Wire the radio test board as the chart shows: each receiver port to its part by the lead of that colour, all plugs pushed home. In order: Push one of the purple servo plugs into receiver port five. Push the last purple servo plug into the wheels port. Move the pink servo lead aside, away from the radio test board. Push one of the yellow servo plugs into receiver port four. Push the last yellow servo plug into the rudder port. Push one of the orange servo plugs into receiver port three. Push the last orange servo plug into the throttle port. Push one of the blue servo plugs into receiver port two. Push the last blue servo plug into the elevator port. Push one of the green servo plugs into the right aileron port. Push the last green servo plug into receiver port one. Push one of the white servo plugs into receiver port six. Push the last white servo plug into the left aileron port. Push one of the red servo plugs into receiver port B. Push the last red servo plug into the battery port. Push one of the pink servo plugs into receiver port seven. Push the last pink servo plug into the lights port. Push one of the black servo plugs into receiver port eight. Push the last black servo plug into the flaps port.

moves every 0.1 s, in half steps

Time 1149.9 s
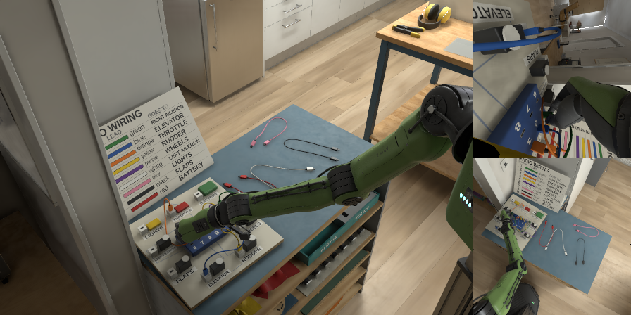C541 R451752454451566558421495439000t514538625i516559627m507545563r490543556e562700446

hold
hold
hold
hold
hold
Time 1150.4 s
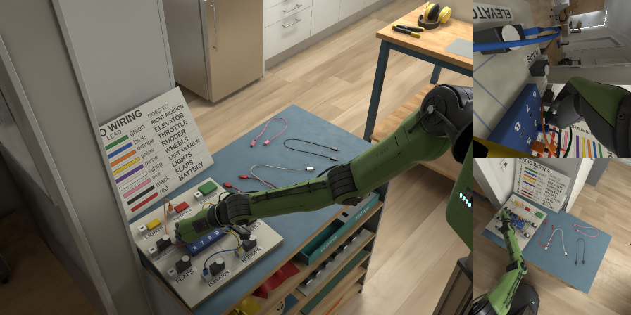C541 R451751454451566558421495439000t515538625i516559627m507545563r490543556e563700446

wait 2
Rt505529488i506470486
Rt502512496i502487496
Rt500499500i500501500
Rt500498500i500502500
Rt501497500i500503500
Rt501497500i500503500
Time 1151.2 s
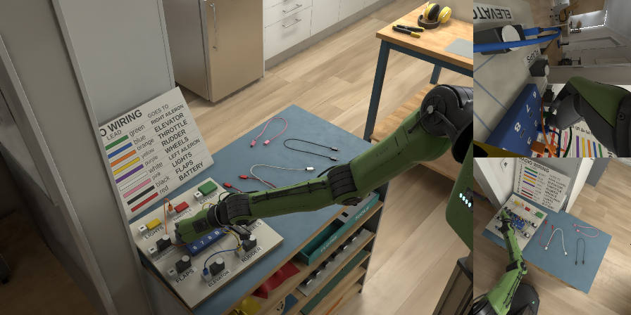C541 R451752454451566558421495439003t514535625i515561627m507545563r490543556e563700446

R500500500t501495499i500503499m500499504r500498504
Ri500501499r500497506
Rt501495500i500499499m500499508r500498507
Rm499500505r500499506
Rm499501504r500500504
